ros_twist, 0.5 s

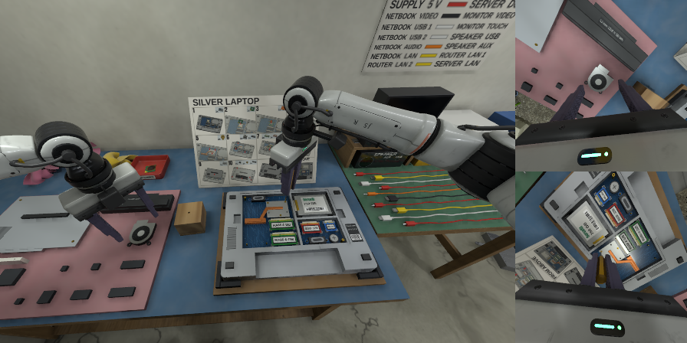R 495 -87 928, 1 -1 -100, -75 66 -1, 17. L 403 318 890, 0 0 -100, 75 -67 0, 82. Base. Head 0 45. Camera 150 0 1335, 71 0 -71, 0 -100 0

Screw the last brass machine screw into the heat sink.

right_twist: {linear: {x: -0.001, y: 0.003, z: 0.001}, angular: {x: 0.00, y: 0.00, z: -2.23}}
right_gripper: {position: 0.000}
left_twist: {linear: {x: 0.000, y: 0.000, z: 0.000}, angular: {x: 0.00, y: 0.00, z: 0.00}}
left_gripper: {position: 0.082}
cmd_vel: {linear: {x: 0.000, y: 0.000}, angular: {z: 0.000}}
head: {pan: 0.00, tilt: 0.00}
